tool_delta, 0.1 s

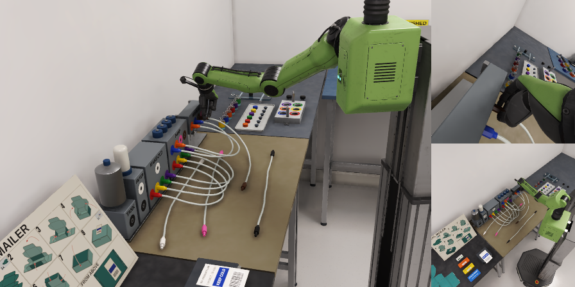R -87 737 1803, -13 98 -15, 32 18 93, 8, tips 13 35 124, 24 58 125, 6 56 125, -10 42 56. Base. Camera 1720, -3 43 90, 100 6 0

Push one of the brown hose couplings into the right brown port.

R505498499500501499492t506531486i497484494m499485492r500499500 B500500500
